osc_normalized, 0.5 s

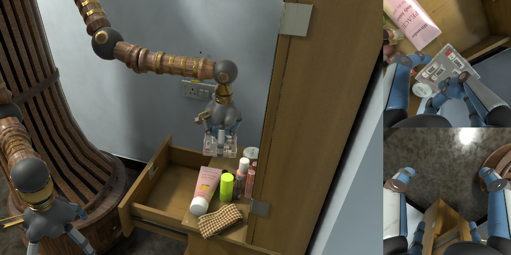R 455 -491 119, 0 0 -100, 0 100 0, 195, tips 0 -110 179, 109 0 179, 0 109 179, -109 0 179. L 781 24 199, 0 0 -100, -97 -24 0, 0, tips 0 -15 155, 64 0 179, 0 24 113, -64 0 179. Camera 986 -852 911, -28 76 -59, 94 34 0

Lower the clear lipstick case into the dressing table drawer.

[0.000, 0.000, 0.000, 0.000, 0.000, 0.000, -1.00, 0.000, 0.000, 0.000, 0.000, 0.000, 0.000, 0.000, 0.000, 0.000, 0.000, 0.000, 0.000, -0.021, -0.008, 0.006, 0.001, 0.001, -0.014, 1.00, 0.000, 0.000, 0.000, 0.000, 0.000, 0.000, 0.000, 0.000, 0.000, 0.000, 0.000, 0.000]
